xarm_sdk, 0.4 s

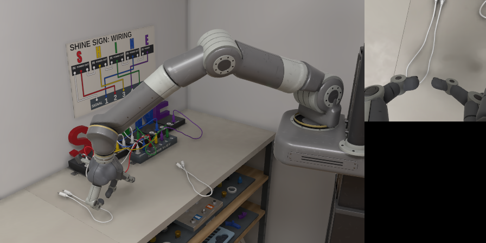R 671 310 57, 16 -13 -98, -9 -99 11, 22, tips 0 -24 157, 30 125 157, 0 22 160, -30 122 159. Base. Camera 57 1248 804, 31 -86 -40, -94 -34 -1
arm.set_servo_cartesian([671.3, 309.7, 57.1, 173.4, -9.8, -4.1])
arm.set_gripper_position(125)
arm.move_thumb(0.0, -23.7, 157.5)
arm.move_index(30.3, 124.8, 156.8)
arm.move_middle(0.0, 21.9, 160.2)
arm.move_ring(-30.3, 122.4, 159.1)
base.move(0.0, 0.0, 0.0)

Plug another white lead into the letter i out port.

arm.set_servo_cartesian([672.0, 309.9, 17.9, 173.3, -10.0, -4.1])
arm.move_thumb(0.0, -23.6, 157.5)
arm.move_index(30.3, 124.7, 156.7)
arm.move_middle(0.0, 22.5, 160.1)
arm.move_ring(-30.3, 125.3, 156.2)
base.move(0.1, 0.0, 0.0)
